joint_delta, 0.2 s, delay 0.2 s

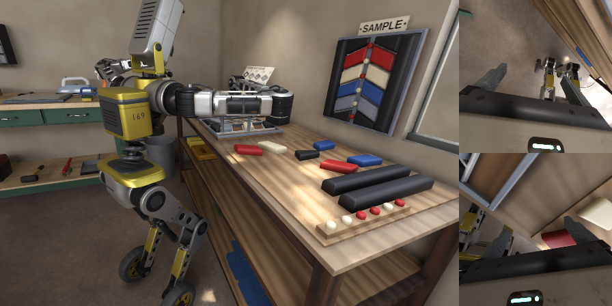R joints 92 58 -81 127 -80 103 41, 324 -216 78, -8 -7 -99, 51 -86 2, 110. L joints 144 75 -120 128 -66 100 -129, 302 296 158, 0 0 -100, 0 -100 0, 110. Torso joints 333. Base. Camera -452 -774 364, 73 56 -39, 61 -79 3

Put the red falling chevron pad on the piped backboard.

R480689522564486532204500 B500500500
